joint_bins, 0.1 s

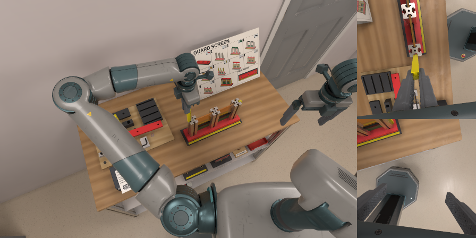R joints 108 47 -74 136 -60 100 -87, 380 -204 378, 0 0 -100, 0 -100 0, 128. L joints 116 48 -103 125 -72 86 8, 477 221 309, 0 0 -100, -91 -40 0, 11. Torso joints 791. Base. Camera 24 229 1084, 46 3 -89, 1 -100 -3

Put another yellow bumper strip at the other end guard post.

128 128 128 128 128 128 128 255 127 128 128 129 127 127 128 0 128 128 128 128
